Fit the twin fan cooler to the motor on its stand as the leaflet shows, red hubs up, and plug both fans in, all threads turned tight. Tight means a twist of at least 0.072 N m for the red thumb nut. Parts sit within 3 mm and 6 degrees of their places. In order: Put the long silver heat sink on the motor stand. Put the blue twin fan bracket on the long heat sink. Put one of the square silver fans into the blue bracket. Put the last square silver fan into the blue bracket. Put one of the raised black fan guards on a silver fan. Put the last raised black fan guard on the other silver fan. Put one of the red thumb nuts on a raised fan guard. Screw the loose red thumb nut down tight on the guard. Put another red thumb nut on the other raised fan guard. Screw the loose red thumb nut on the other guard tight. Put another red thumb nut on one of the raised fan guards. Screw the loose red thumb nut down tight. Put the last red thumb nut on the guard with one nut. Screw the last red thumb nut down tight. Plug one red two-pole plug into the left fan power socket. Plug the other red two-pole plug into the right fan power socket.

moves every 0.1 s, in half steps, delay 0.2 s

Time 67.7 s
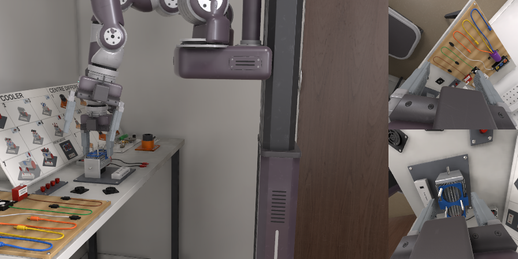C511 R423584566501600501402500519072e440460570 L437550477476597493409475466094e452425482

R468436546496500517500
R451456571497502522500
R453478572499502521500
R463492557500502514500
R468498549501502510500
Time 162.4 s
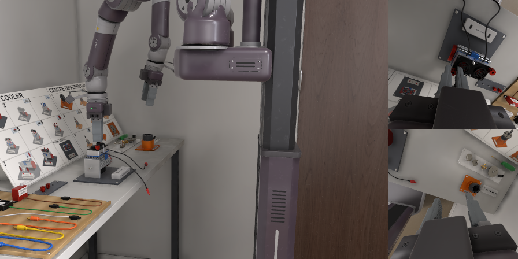C511 R455550628479597514462479590052e478425614 L418575576500600501493501400012e448461549

hold
L501498498501502503500
L501498498500494500500
L503498499500466500500
L501498498500432500500
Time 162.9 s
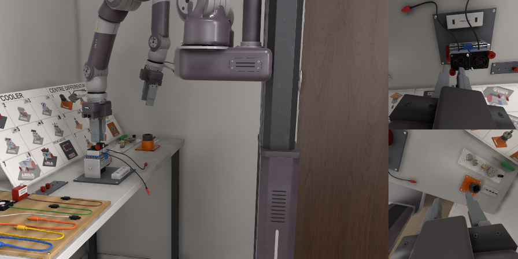C511 R455550628479597514462479590052e478425614 L418575576499600501455500411019e448460549

L501498498500410500500
L501498498500400500500
L501500498500396500500
L501498498500396500500
L501498498500396500500
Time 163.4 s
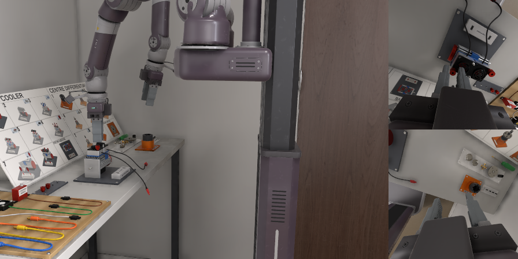C511 R455550628479597514462479590052e478425614 L418575576499600501517501401019e448461549

L503498499502396501500
L504498498502394501500
L502498497501396498500
L501498498501396498500
L501498498500394500500
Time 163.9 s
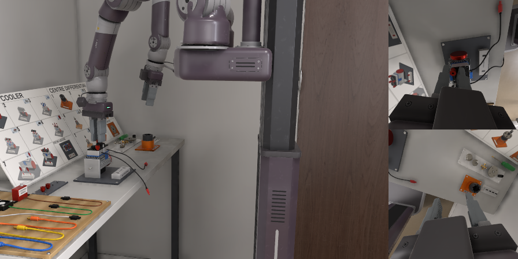C511 R455550628479597514462479590052e478425614 L419575576499600501591502459019e448460549

L501498498500396500500
L502500497501396498500
L502500497501396498500
L501498498500396500500
L501498498500396500500
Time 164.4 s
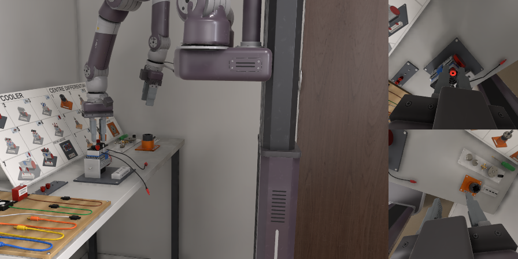C511 R455550628479597514462479590052e478425614 L418575576499600501585500552019e448461549

L501498498500394500500
L501498498500396500500
L501498498503396499500
L502498497503394499500
L502498497500396500500
